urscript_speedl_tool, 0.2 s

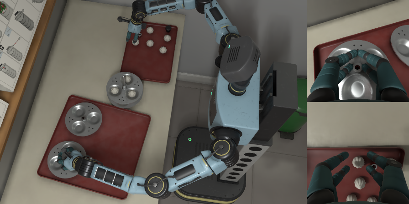R -69 1582 1151, -19 98 3, 14 0 99, 38, tips 19 -27 131, 19 27 131, -19 27 131, -19 -27 131. L -356 1603 507, -60 67 44, 59 0 80, 0, tips 19 7 130, 19 -7 130, -19 -18 131, -19 16 131. Base. Camera 2390, 2 90 44, 100 -3 0

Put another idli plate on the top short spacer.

speedl(in_tool([0.000, 0.000, 0.000, 0.00, 0.00, 0.00]), a=5) # right
rq_move(167) # right
set_thumb([0.000, 0.000, 0.000]) # right
set_index([0.000, 0.000, 0.000]) # right
set_middle([0.000, 0.000, 0.000]) # right
set_ring([0.000, 0.000, 0.000]) # right
speedl(in_tool([0.022, -0.002, -0.017, 0.00, 0.00, 0.00]), a=5) # left
rq_move(255) # left
set_thumb([0.000, 0.000, 0.000]) # left
set_index([0.000, 0.000, 0.000]) # left
set_middle([0.000, 0.000, 0.000]) # left
set_ring([0.000, 0.000, 0.000]) # left
set_base([0.000, 0.000, 0.00])
